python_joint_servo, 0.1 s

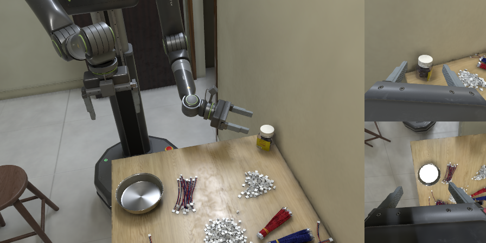R joints 55 -18 62 -6 -115 24, 600 27 1069, 0 0 -100, 0 100 0, 110. L joints 3 4 67 -83 -60 -73, 483 449 850, 44 87 -21, 89 -45 0, 84. Torso joints 862. Camera 1336 126 1583, -78 9 -62, 17 98 -8
right.servo_j([0.967, -0.321, 1.078, -0.100, -2.004, 0.422])
right.gripper.move(0.110)
left.servo_j([0.060, 0.075, 1.162, -1.446, -1.045, -1.282])
left.gripper.move(0.084)
torso.move(0.862)

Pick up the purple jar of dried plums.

right.servo_j([0.975, -0.321, 1.086, -0.097, -2.019, 0.424])
left.servo_j([0.052, 0.073, 1.193, -1.434, -1.047, -1.308])
torso.move(0.836)
